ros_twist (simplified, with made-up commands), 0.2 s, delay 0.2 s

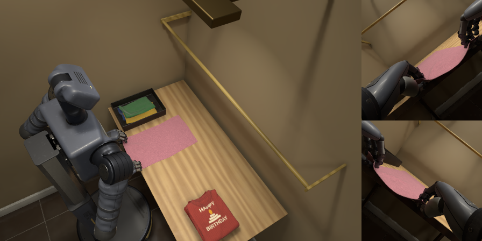R 240 -17 811, 63 5 -77, 77 6 63, 0, tips 16 43 122, 21 56 125, 4 58 124, -12 54 122, -28 56 109. L 270 170 812, 56 -25 -79, -72 31 -61, 0, tips 15 -45 121, 21 -57 124, 4 -57 123, -13 -55 121, -28 -57 109. Base. Camera -48 -697 2248, 39 44 -81, 78 -62 4

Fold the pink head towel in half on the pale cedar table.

right_twist: {linear: {x: 0.010, y: 0.002, z: 0.019}, angular: {x: -0.03, y: 0.05, z: 0.00}}
right_gripper: {position: 0.000}
right_thumb: {thumb_x: 0.000, thumb_y: 0.000, thumb_z: 0.000}
right_index: {index_x: 0.000, index_y: 0.000, index_z: 0.000}
right_middle: {middle_x: -0.001, middle_y: -0.005, middle_z: -0.002}
right_ring: {ring_x: 0.000, ring_y: 0.000, ring_z: 0.000}
right_little: {little_x: 0.000, little_y: 0.000, little_z: 0.000}
left_twist: {linear: {x: 0.010, y: -0.002, z: 0.015}, angular: {x: 0.00, y: 0.00, z: 0.00}}
left_gripper: {position: 0.000}
left_thumb: {thumb_x: 0.000, thumb_y: 0.000, thumb_z: 0.000}
left_index: {index_x: 0.004, index_y: 0.006, index_z: 0.003}
left_middle: {middle_x: 0.000, middle_y: 0.007, middle_z: 0.001}
left_ring: {ring_x: 0.000, ring_y: 0.000, ring_z: 0.000}
left_little: {little_x: 0.000, little_y: 0.000, little_z: 0.000}
cmd_vel: {linear: {x: 0.000, y: 0.000}, angular: {z: 0.00}}
